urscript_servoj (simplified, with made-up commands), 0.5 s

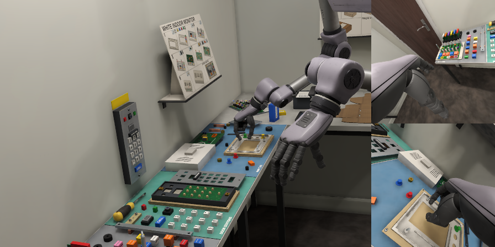R joints -24 7 93 -25 -41 56, 315 -369 67, 2 1 -100, 81 -58 1, 11, tips 15 28 124, 22 65 125, 5 44 74, -11 40 66, -27 38 59. L joints 22 23 85 23 -71 -2, 593 425 283, 0 0 -100, -100 0 0, 96, tips 15 12 123, 26 -105 124, 5 -106 125, -16 -106 122, -40 -102 103. Torso joints 735. Base. Camera 1113 1197 706, -31 -90 -30, -93 36 -11
right: servoj([-0.4171, 0.1276, 1.6149, -0.4345, -0.7160, 0.9699])
right: rq_move(226)
right: set_thumb([0.015, 0.028, 0.124])
right: set_index([0.022, 0.065, 0.125])
right: set_middle([0.005, 0.044, 0.074])
right: set_ring([-0.011, 0.040, 0.066])
right: set_little([-0.027, 0.038, 0.059])
left: servoj([0.3847, 0.3950, 1.4885, 0.4036, -1.2328, -0.0334])
left: rq_move(0)
left: set_thumb([0.015, 0.012, 0.123])
left: set_index([0.026, -0.105, 0.124])
left: set_middle([0.005, -0.106, 0.125])
left: set_ring([-0.016, -0.106, 0.122])
left: set_little([-0.040, -0.102, 0.103])
set_torso([0.735])
set_base([0.000, 0.000, 0.0000])

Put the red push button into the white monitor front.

right: servoj([-0.2121, 0.0124, 1.4223, -0.5594, -0.7632, 1.0046])
right: rq_move(225)
left: servoj([0.3855, 0.3953, 1.4874, 0.4050, -1.2335, -0.0338])
set_base([0.000, 0.000, 0.0003])
